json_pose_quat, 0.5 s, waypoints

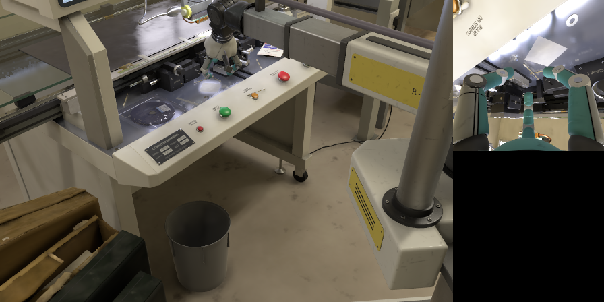R 727 440 835, 48 8 -87, 27 93 24, 56, tips 0 -36 146, 31 18 147, -31 18 146. Camera -555 480 1432, 82 -4 -58, -6 -100 -3
{"arm": {"position": [0.727, 0.440, 0.835], "rotation": [0.237, 0.163, 0.954, 0.083], "gripper": 0.056, "thumb": [0.000, -0.036, 0.146], "index": [0.031, 0.018, 0.147], "middle": [-0.031, 0.018, 0.146]}}

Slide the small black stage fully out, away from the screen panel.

{"arm": {"position": [0.767, 0.461, 0.819], "rotation": [0.168, 0.276, 0.946, 0.038], "index": [0.032, 0.018, 0.147]}}
